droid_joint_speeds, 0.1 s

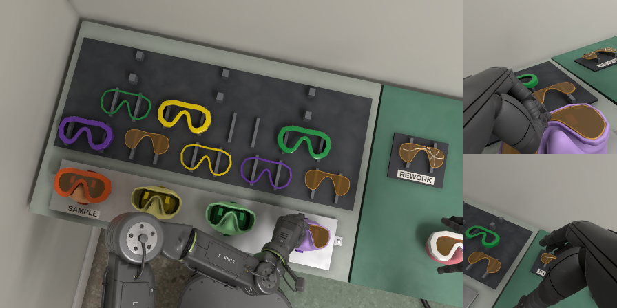R joints 122 84 -103 110 -75 62 -146, 481 -319 294, -1 46 -89, 100 3 0, 81, tips 12 -9 104, 18 87 105, 3 88 106, -10 88 102, -23 85 88. L joints 92 16 -119 120 11 -67 142, 462 -85 78, 23 -51 -83, -96 0 -27, 0, tips 18 -37 67, 15 -39 104, 5 -37 62, -8 -34 55, -19 -33 51. Torso joints 654. Base. Camera 446 114 1146, 14 2 -99, 21 -98 1

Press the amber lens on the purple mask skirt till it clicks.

[-0.02, 0.00, -0.02, -0.01, 0.00, -0.03, -0.01, 0.00, 0.000, 0.000, 0.000, 0.000, 0.000, 0.000, 0.000, 0.000, 0.000, 0.000, 0.000, 0.000, 0.000, 0.000, 0.000, -0.04, -0.02, -0.05, -0.06, -0.06, 0.03, 0.04, 1.00, 0.000, 0.000, 0.000, 0.000, 0.000, 0.000, 0.000, 0.000, 0.000, 0.000, 0.000, 0.000, 0.000, 0.000, 0.000, 0.008, 0.000, 0.000, 0.00]
